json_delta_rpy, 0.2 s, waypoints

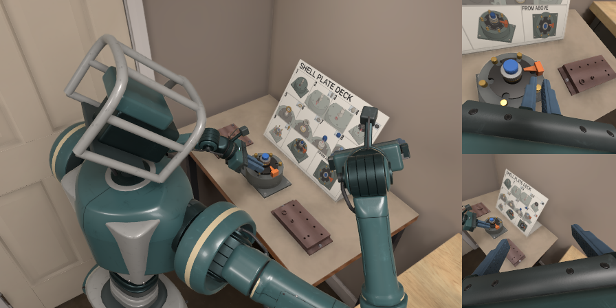R 350 -359 505, 83 26 -49, 47 -80 38, 110. L 511 6 105, 52 -59 -62, -75 -66 0, 10. Base. Camera -273 -513 1037, 57 46 -68, 63 -78 -1

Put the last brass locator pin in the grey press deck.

{"right": {"position": {"x": 0.0, "y": -0.2, "z": -0.1}}, "left": {"position": {"x": 1.3, "y": 5.5, "z": -5.1}, "rotation": {"roll": 0.0, "pitch": -0.1, "yaw": 0.4}, "grip": 0.00}, "base": {"forward": 0.0, "left": 0.2, "turn_left": 0.0}}
